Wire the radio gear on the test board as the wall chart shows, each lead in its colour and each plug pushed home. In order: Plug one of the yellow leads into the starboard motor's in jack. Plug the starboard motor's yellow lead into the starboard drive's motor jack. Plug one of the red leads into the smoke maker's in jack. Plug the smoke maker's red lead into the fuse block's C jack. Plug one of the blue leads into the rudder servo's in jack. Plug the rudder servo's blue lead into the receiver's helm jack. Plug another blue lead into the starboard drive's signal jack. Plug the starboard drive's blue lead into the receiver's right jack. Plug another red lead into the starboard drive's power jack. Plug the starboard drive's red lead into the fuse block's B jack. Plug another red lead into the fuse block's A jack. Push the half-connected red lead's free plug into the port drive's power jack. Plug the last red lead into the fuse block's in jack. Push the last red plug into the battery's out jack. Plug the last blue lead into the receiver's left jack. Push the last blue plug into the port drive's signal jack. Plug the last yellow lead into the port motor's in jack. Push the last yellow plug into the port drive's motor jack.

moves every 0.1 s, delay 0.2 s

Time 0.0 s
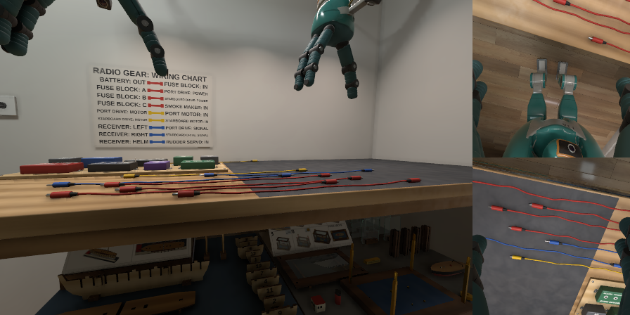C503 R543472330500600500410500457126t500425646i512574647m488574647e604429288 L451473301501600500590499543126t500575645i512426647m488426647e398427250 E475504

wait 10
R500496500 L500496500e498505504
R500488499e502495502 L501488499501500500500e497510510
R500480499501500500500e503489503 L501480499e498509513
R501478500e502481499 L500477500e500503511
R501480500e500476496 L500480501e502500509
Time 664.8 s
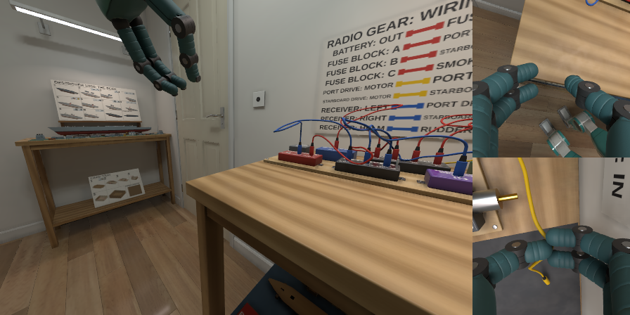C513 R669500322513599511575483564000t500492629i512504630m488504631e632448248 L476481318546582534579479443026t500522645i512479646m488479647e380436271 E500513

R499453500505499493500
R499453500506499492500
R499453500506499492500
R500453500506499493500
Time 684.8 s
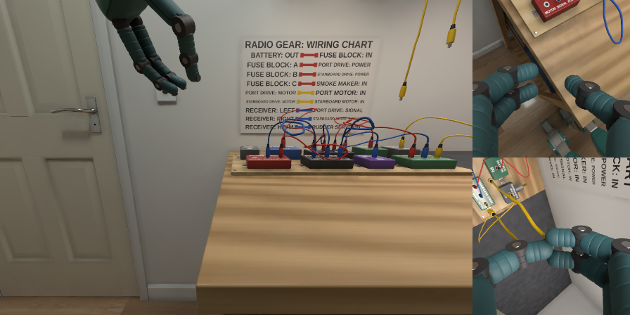C512 R611408351524582552523443579000t500492629i512503630m488503630e589418274 L476485317547582532577479440026t500522645i512479646m488479647e378440274 E500513

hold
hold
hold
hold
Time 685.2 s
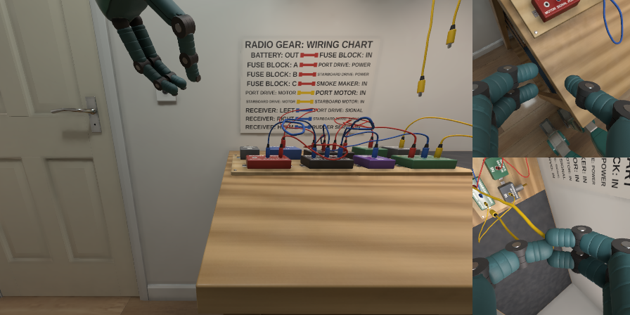C512 R611408351524582552522443579000t500492629i512503630m488503630e589418274 L476485317547582532577479440026t500522645i512479646m488479647e378440274 E500513

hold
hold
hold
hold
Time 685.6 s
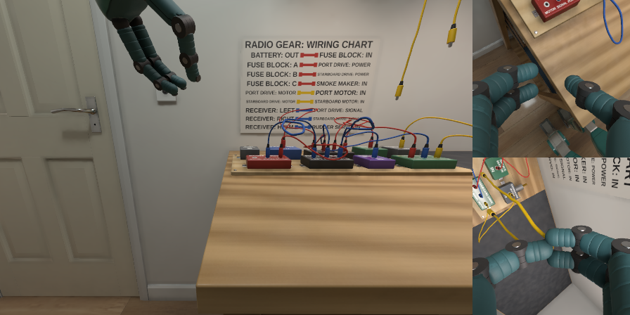C512 R611408351524582552522443579000t500492629i512503630m488503630e589418274 L476485317547582532577479440026t500522645i512479646m488479647e378440274 E500513

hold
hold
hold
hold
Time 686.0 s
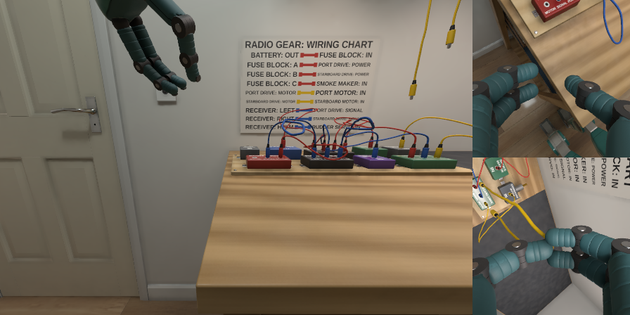C512 R611408351524582552522443579000t500492629i512503630m488503630e589418274 L476485317547582532577479440026t500522645i512479646m488479647e378440274 E500513

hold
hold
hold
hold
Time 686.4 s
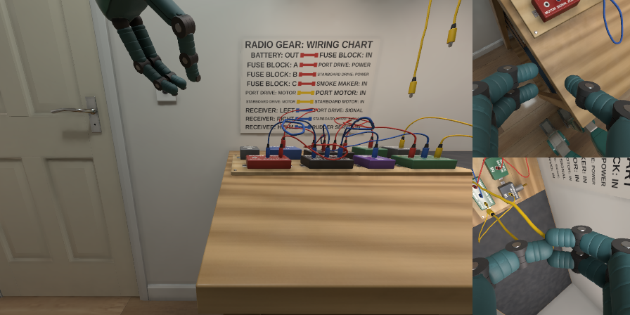C512 R611408351524582552522443579000t500492629i512503630m488503630e589418274 L476485317547582532577479440026t500522645i512479646m488479647e378440274 E500513

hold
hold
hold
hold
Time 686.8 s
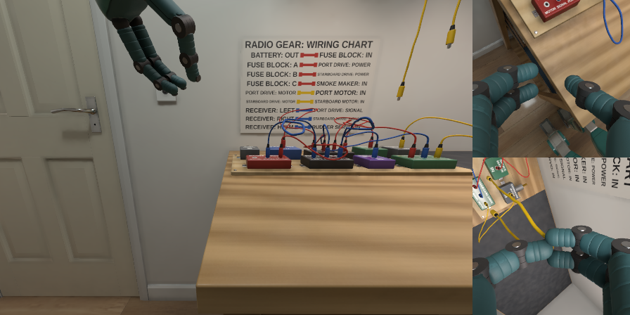C512 R611408351524582552522443579000t500492629i512503630m488503630e589418274 L476485317547582532577479440026t500522645i512479646m488479647e378440274 E500513

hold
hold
R490501491499499502500 L518502487
R479502481498497503500 L537505475
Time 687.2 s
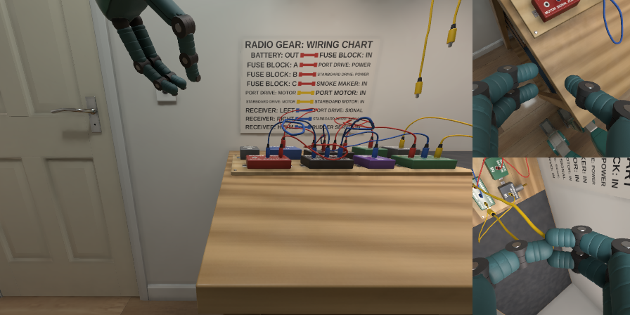C512 R611408351524582552522443579000t500492629i512503630m488503630e589418274 L476485317547582532577479440026t500522645i512479646m488479647e378440274 E500513

R478502477498497503500e520505489 L544506470
R477502477498497504500e518497483 L544506470
R475502477498496504500e516495481 L542507470
R476503477497496504500e513495483 L540510471
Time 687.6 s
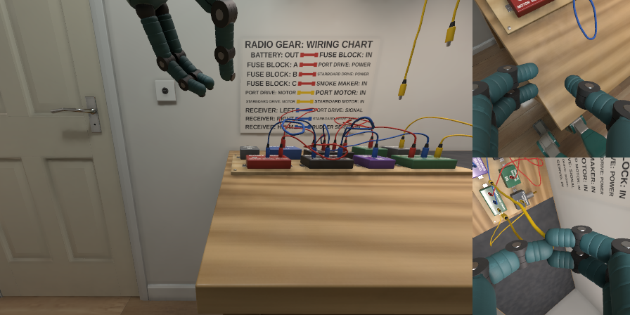C512 R603409344519584551522445581000t500492629i512503630m488503630e595420272 L491487307547582532577479440026t500522645i512479646m488479647e387437281 E500513

R477504477497497505500e511495484 L537515474
R476503478497497505500e508495485 L533518478
R476502478497496504500e506496487 L524518484500501499500
R476501478498496504500e506496488 L515514489
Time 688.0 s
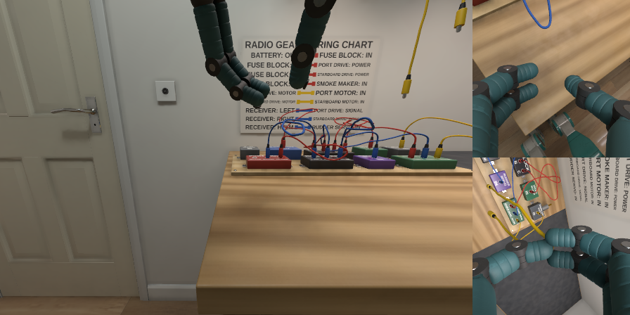C512 R592410334511586550521449584000t500492629i512503630m488503630e602419264 L508493294547582532577479440026t500522645i512479646m488479647e407432291 E500513

R476502478498497504500e505497489 L506508495
R476502478497497504500e504497491
R476502478497497504500e503497493 L500500500
R476502478498496504500e503498493
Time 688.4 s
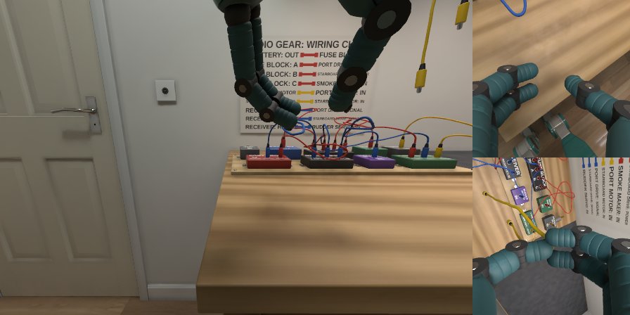C512 R582411326505588548519452586000t500492629i512503630m488503630e604417258 L514498290548582532577479439026t500522645i512479646m488479647e417433296 E500513

R477503478497496504500e502499494
R477501478497497504500
R475501478498497504500
R476503478498497504500
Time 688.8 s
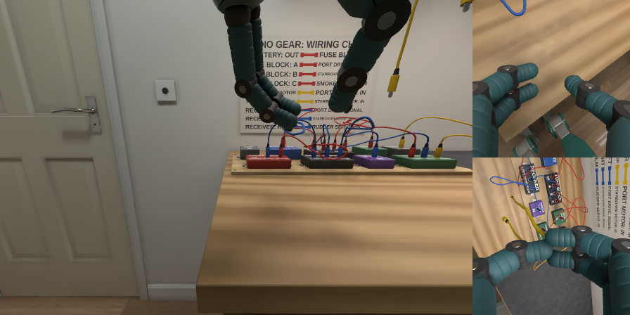C512 R570412315497590544517457589000t500492629i512503630m488503630e605416255 L514498290548582532577479439026t500522645i512479646m488479647e417433296 E500513

R478504479497497504500
R480506481497496504500e502504503
R484513486498497503500
R490521491
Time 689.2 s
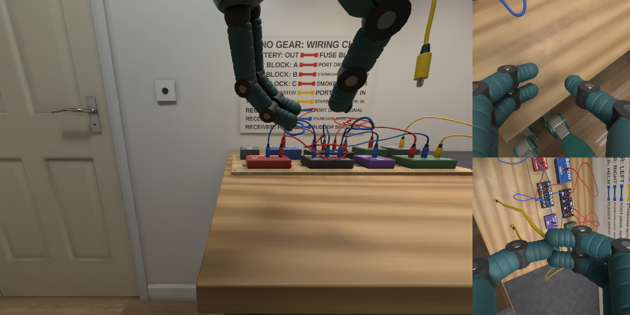C512 R559413306490590541515460591000t500492629i512503630m488503630e606415254 L514498290548582532576479439026t500522645i512479646m488479647e417433296 E500513

R495527495
R499531498
R501532500
R501533501500499501500
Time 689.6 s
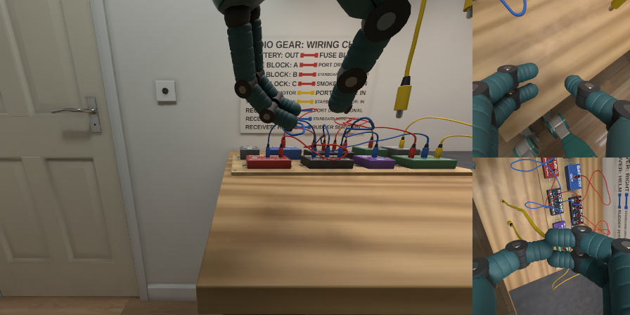C512 R555422302488591540515461591000t500492629i512503630m488503630e609419254 L514498290548582532576479439026t500522645i512479646m488479647e417433296 E500513

R500533500
R500533499
R500532500 L501501500
R500530500 L503503500
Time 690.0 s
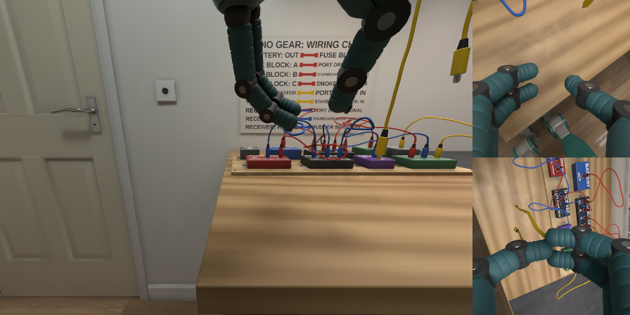C512 R555438302487590541514461591000t500492629i512503630m488503630e616427251 L514498290548582532576479439026t500522645i512479646m488479647e417433296 E500513

R500526500 L505506499
R499520500e505505494 L507507499
R498514499e503502495 L508508499
R497509499 L508509499
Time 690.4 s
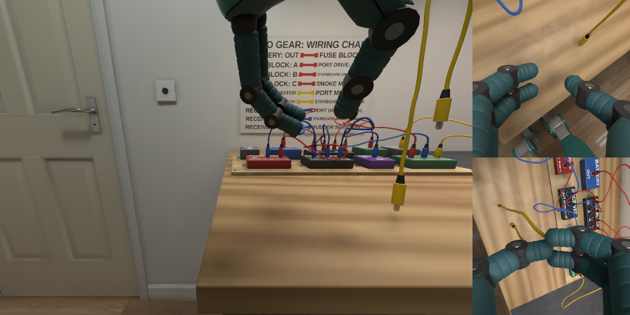C512 R555450303487591540515461591000t500492629i512503630m488503630e620432249 L515500290548582532576479439026t500522645i512479646m488479647e419434296 E500513

R497507500 L509509499
R495506500 L509509499e513501503
R492504500 L509509500e513502503
R490503500 L509509499
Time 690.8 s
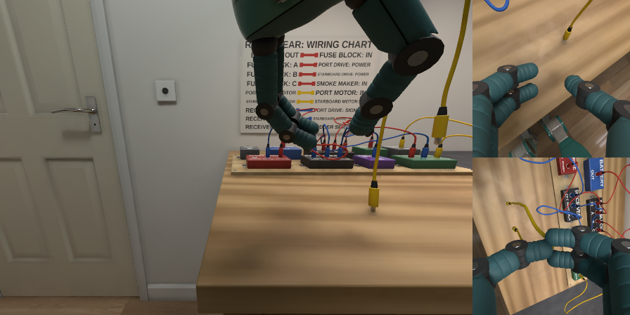C512 R553454302487591540515461591000t500492629i512503630m488503630e621432248 L519503289548582532577479439026t500522645i512479646m488479647e424436298 E500513

R489502500 L509510499
R488502499 L509509499
R487501499 L509509499
R488501499 L508508499
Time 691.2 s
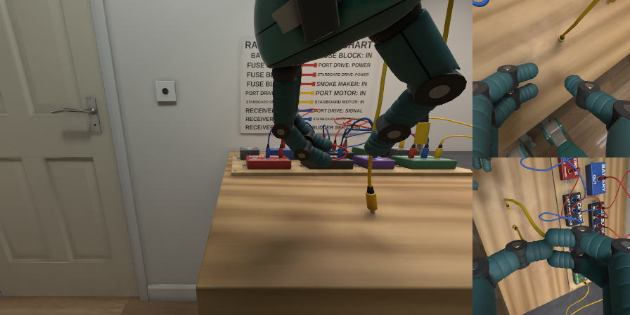C512 R553456303486591540512462592000t500492629i512503630m488503630e624431252 L527507289547582533578479441026t500522645i512479646m488479647e434438298 E500513

R493501500 L505505499
hold
hold
hold
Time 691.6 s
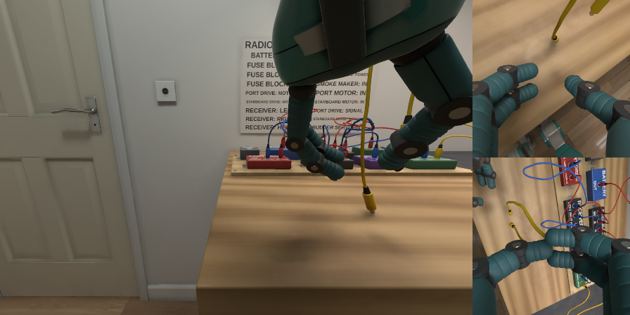C512 R548456303486591540512461591000t500492629i512503630m488503630e621429255 L530510289547582533578479441026t500522645i512479646m488479647e438440299 E500513

hold
hold
hold
hold
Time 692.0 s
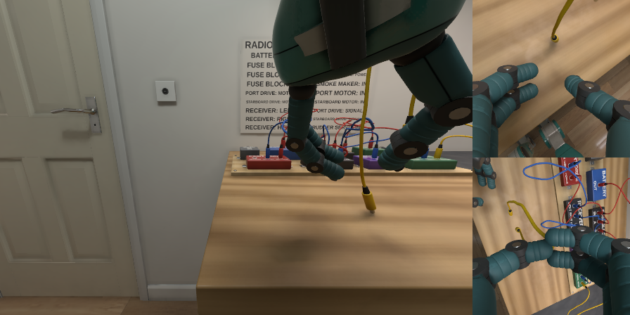C512 R548456303486591540512462591000t500492629i512503630m488503630e621429255 L530510289547582533578479441026t500522645i512479646m488479647e438440299 E500513

hold
hold
hold
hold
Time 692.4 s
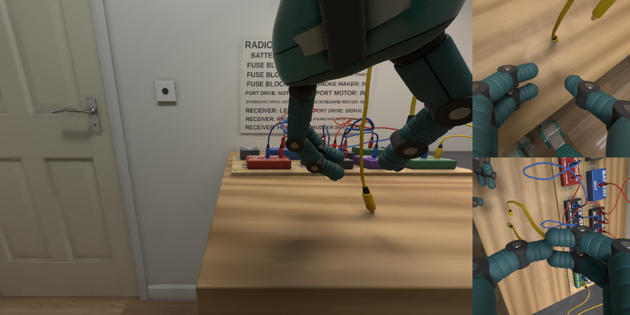C512 R548456303486591540512462591000t500492629i512503630m488503630e622429255 L530510289547582533578479441026t500522645i512479646m488479647e438440299 E500513

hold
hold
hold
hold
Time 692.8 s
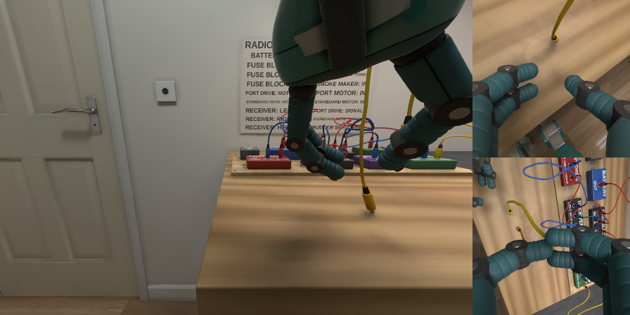C512 R548456303486591540512462591000t500492629i512503630m488503630e622429255 L530510289547582533578479441026t500522645i512479646m488479647e438440299 E500513

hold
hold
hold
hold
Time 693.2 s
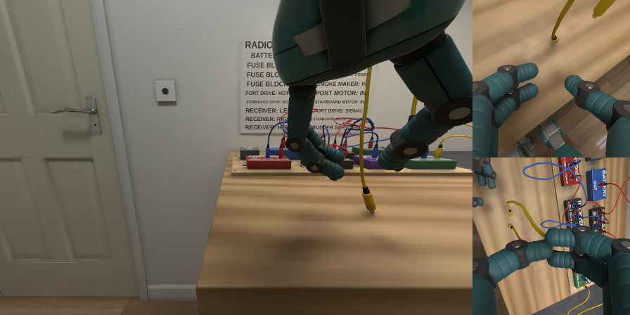C512 R548456303486591540512462591000t500492629i512503630m488503630e622429255 L530510289547582533578479441026t500522645i512479646m488479647e438440299 E500513

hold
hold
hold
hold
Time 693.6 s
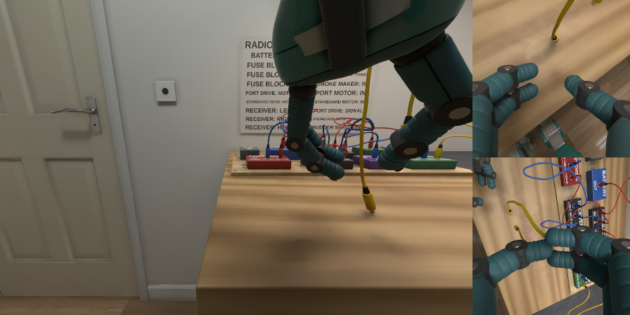C512 R548456303486591540512462591000t500492629i512503630m488503630e622429255 L530510289547582533578479441026t500522645i512479646m488479647e438440299 E500513

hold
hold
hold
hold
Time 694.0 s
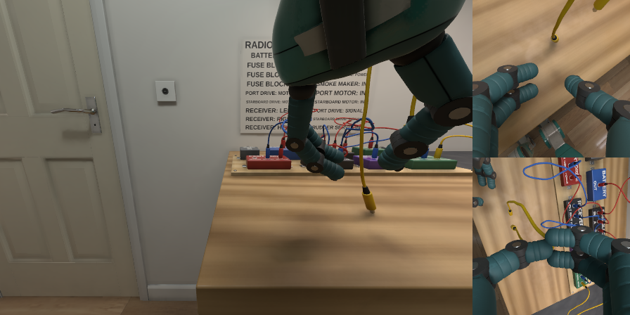C512 R548456303486591540512462591000t500492629i512503630m488503630e622429255 L530510289547582533578479441026t500522645i512479646m488479647e438440299 E500513

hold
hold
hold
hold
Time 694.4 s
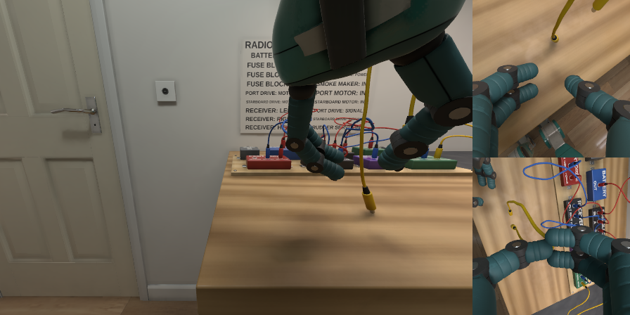C512 R548456303486591540512462591000t500492629i512503630m488503630e622429255 L530510289547582533578479441026t500522645i512479646m488479647e438440299 E500513

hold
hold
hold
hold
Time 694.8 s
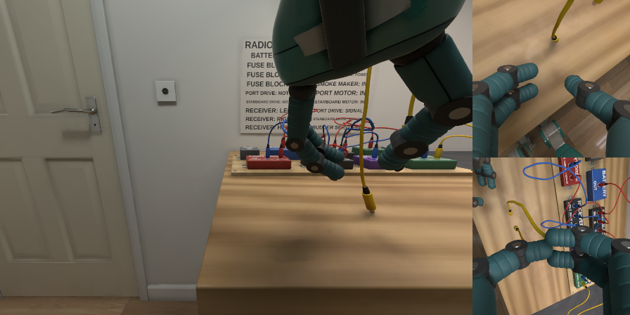C512 R548456303486591540512462591000t500492629i512503630m488503630e622429255 L530510289547582533578479441026t500522645i512479646m488479647e438440299 E500513

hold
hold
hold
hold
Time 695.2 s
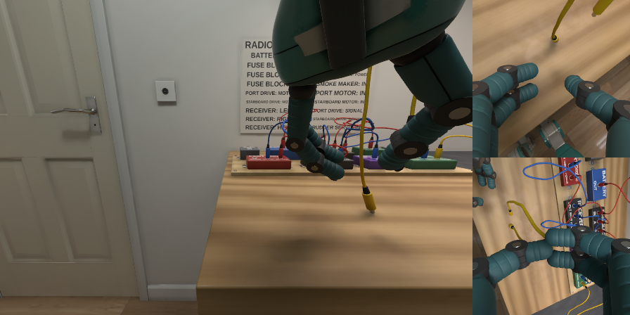C512 R548456303486591540512462591000t500492629i512503630m488503630e622429255 L530510289547582533578479441026t500522645i512479646m488479647e438440299 E500513

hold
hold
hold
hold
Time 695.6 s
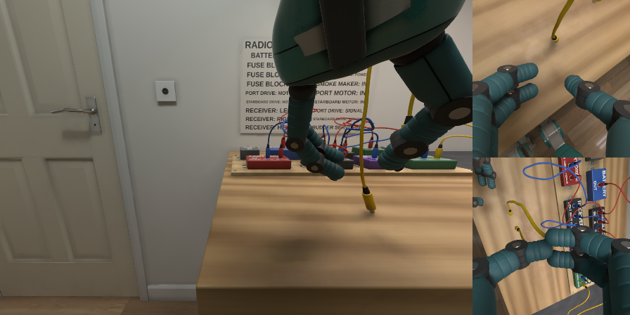C512 R548456303486591540512462591000t500492629i512503630m488503630e622429255 L530510289547582533578479441026t500522645i512479646m488479647e438440299 E500513

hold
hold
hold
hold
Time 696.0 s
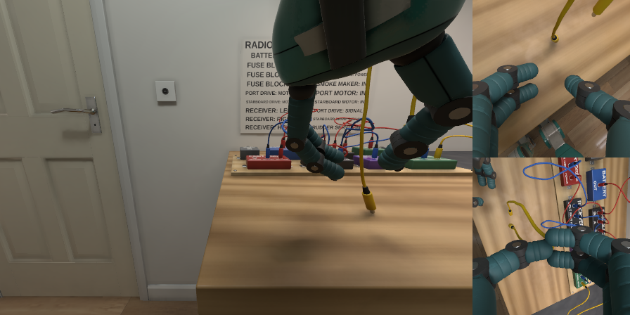C512 R548456303486591540512462591000t500492629i512503630m488503630e622429255 L530510289547582533578479441026t500522645i512479646m488479647e438440299 E500513

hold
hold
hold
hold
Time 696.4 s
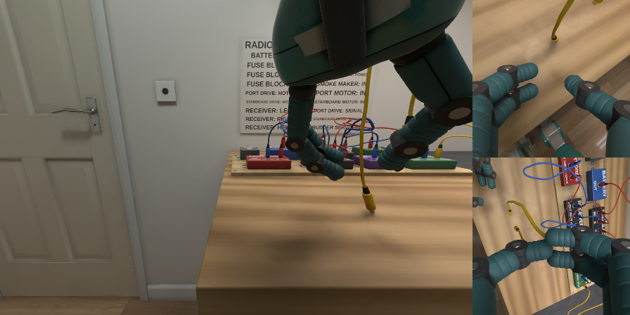C512 R548456303486591540512462591000t500492629i512503630m488503630e622429255 L530510289547582533578479441026t500522645i512479646m488479647e438440299 E500513

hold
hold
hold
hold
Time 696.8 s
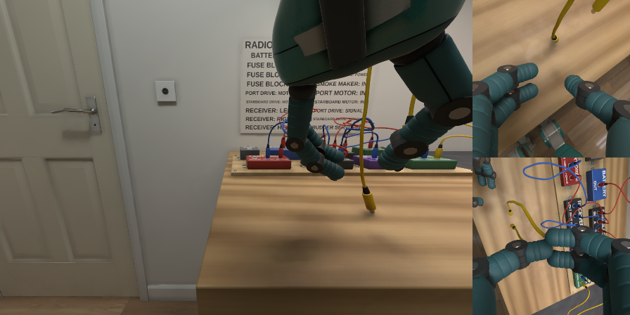C512 R548456303486591540512462591000t500492629i512503630m488503630e622429255 L530510289547582533578479441026t500522645i512479646m488479647e438440299 E500513

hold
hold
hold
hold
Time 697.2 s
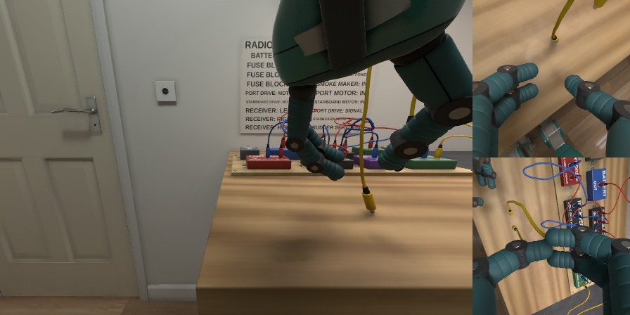C512 R548456303486591540512462591000t500492629i512503630m488503630e622429255 L530510289547582533578479441026t500522645i512479646m488479647e438440299 E500513

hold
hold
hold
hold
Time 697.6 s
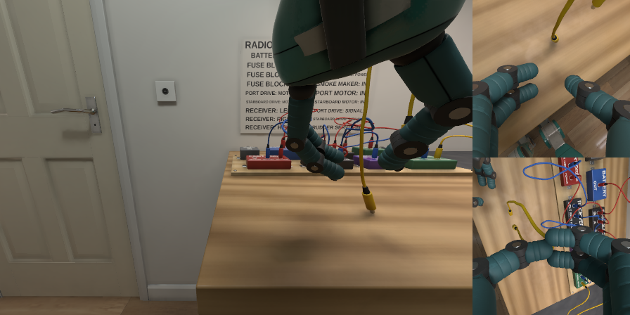C512 R548456303486591540512462591000t500492629i512503630m488503630e622429255 L530510289547582533578479441026t500522645i512479646m488479647e438440299 E500513

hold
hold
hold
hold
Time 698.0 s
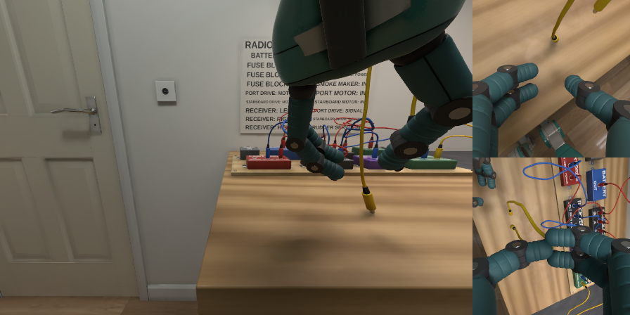C512 R548456303486591540512462591000t500492629i512503630m488503630e622429255 L530510289547582533578479441026t500522645i512479646m488479647e438440299 E500513

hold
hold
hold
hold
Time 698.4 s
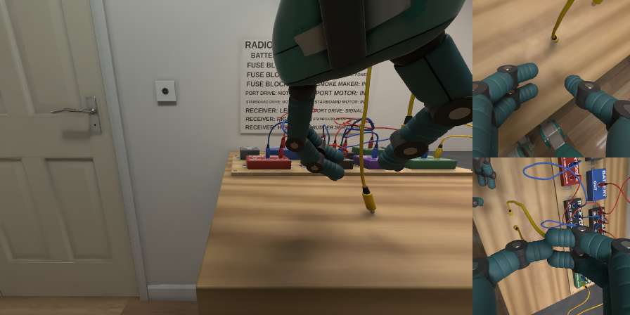C512 R548456303486591540512462591000t500492629i512503630m488503630e622429255 L530510289547582533578479441026t500522645i512479646m488479647e438440299 E500513

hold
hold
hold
L501502501500500499500
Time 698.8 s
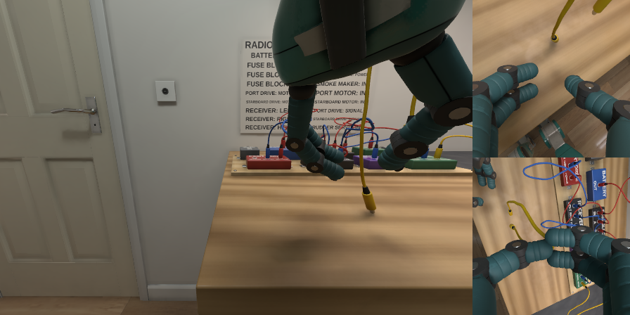C512 R548456303486591540512462591000t500492629i512503630m488503630e622429255 L530510289547582533578479441026t500522645i512479646m488479647e438440299 E500513

R500499500 L508509503499504496500
R500498500 L515517504498508493500
L517519506498509491500
R500498500 L515516508498507492500
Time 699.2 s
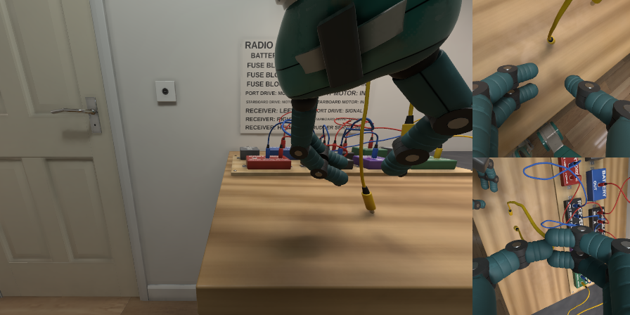C512 R548456303486591540512462591000t500492629i512503630m488503630e621429255 L532512289550581531576477439026t500522645i512479646m488479647e437443300 E500513

L512511510499504496500e500514503
L511508512e504505502
R500500500 L510506513e506502501
L508505512
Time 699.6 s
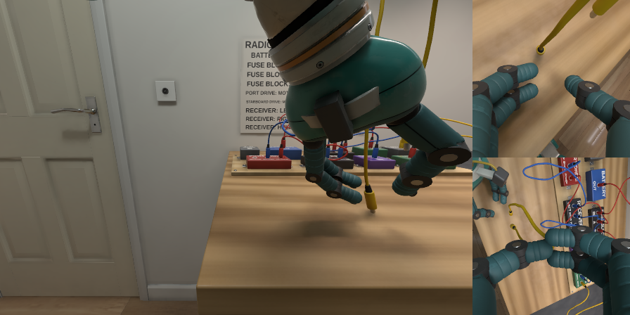C512 R545456302487591540514462591000t500492629i512503630m488503630e617429253 L535519293561576522565468431026t500522645i512479646m488479647e433453305 E500513

L505503507
hold
L500500500
hold
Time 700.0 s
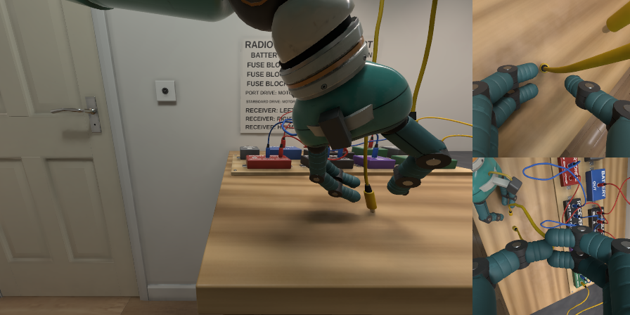C512 R545456302487591540514462591000t500492629i512503630m488503630e617429253 L538521297561576522565468431026t500522645i512479646m488479647e435454305 E500513

hold
hold
hold
hold
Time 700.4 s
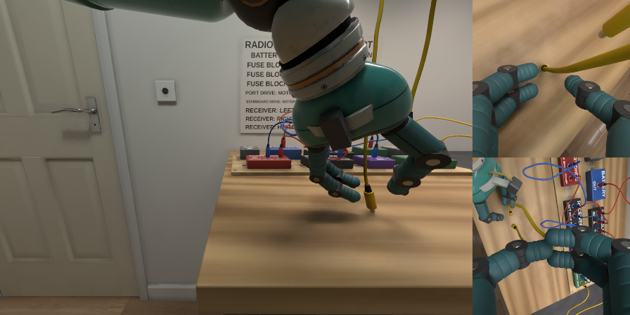C512 R545456302487591540514462591000t500492629i512503630m488503630e617429253 L538521297561576522565468431026t500522645i512479646m488479647e435454305 E500513

hold
hold
hold
hold
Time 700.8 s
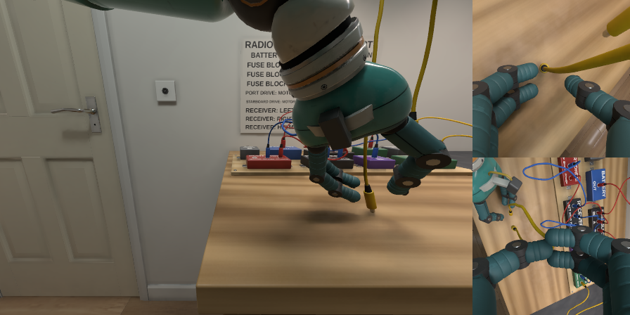C512 R545456302487591540514462591000t500492629i512503630m488503630e617429253 L538521297561576522565468431026t500522645i512479646m488479647e435454305 E500513

hold
hold
hold
hold
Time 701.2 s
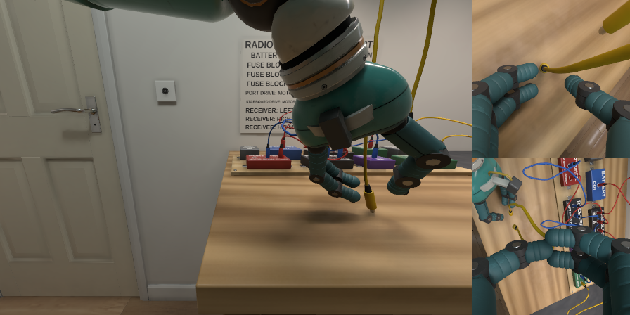C512 R545456302487591540514462591000t500492629i512503630m488503630e617429253 L538521297561576522565468431026t500522645i512479646m488479647e435454305 E500513

hold
hold
L501503503498500499500
L503506506497501498500
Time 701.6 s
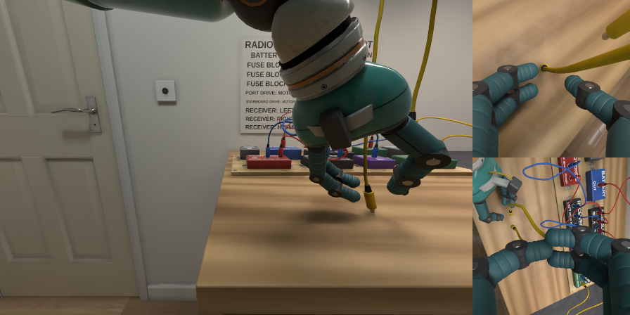C512 R545456302487591540514462591000t500492629i512503630m488503630e617429253 L538521297561576522565468431026t500522645i512479646m488479647e435454305 E500513

L504508506497501498500
L504508503
L503507501
L503506500
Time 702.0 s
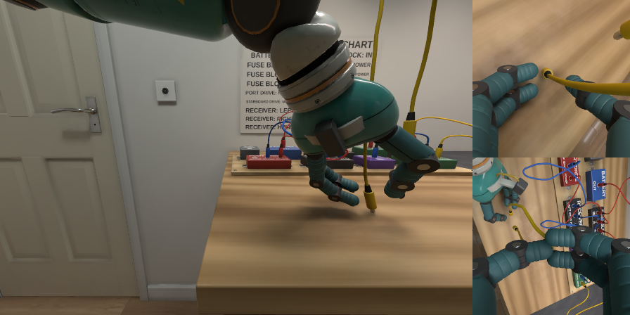C512 R545456302487591540514462591000t500492629i512503630m488503630e617429253 L539523299563576519564464432026t500522645i512479646m488479647e434457306 E500513

L502504500
hold
hold
Lt500495500i500505500m500505500
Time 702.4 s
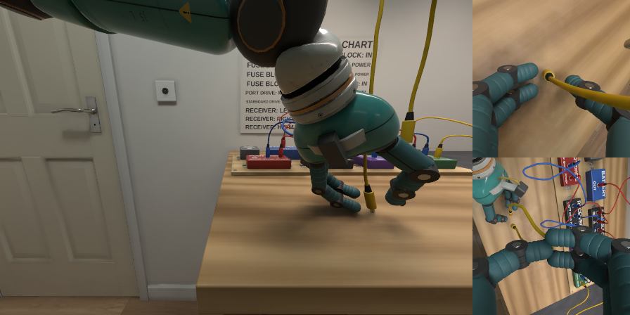C512 R545456302487591540514462591000t500492629i512503630m488503630e617429253 L540526299563576519564464432026t500522645i512479646m488479647e435459306 E500513

hold
Lm500505500
Lt500495500i500505500m500506500
Lt500496500i500505500m500506500
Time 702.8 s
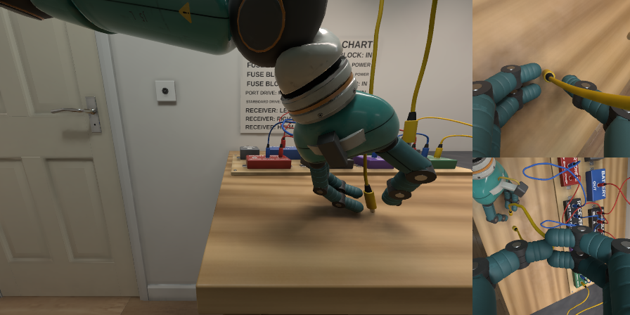C512 R545456302487591540514462591000t500492629i512503630m488503630e617429253 L540526299563575519564464432018t500518645i512483646m488483647e435459306 E500513

Lt500495500i500505500m500506500
Lt500495500i500505500m500506500
Lt500496500i500505500m500506500
Lt500498500i500502500m500506500
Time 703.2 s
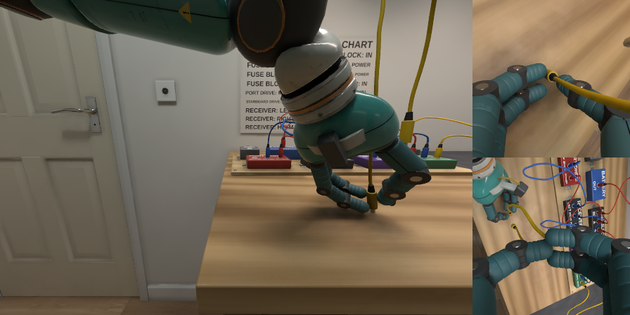C512 R545456302487591540514462591000t500492629i512503630m488503630e617429253 L540526299563575519564464432007t500513645i512488647m488489647e435459306 E500513

Lt500497499i500503499m500502499
Lt500493497i500506497m500504497
Lt500490495i500508496m500505496
hold
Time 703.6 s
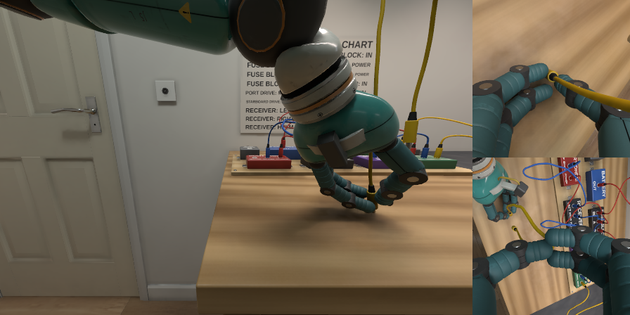C512 R545456302487591540514462591000t500492629i512503630m488503630e617429253 L540526299563575519564464432002t500511646i512489647m488495646e435459306 E500513

Lt500491497i500511496m500504499
Lt500493497
hold
Lt500493497i500512495
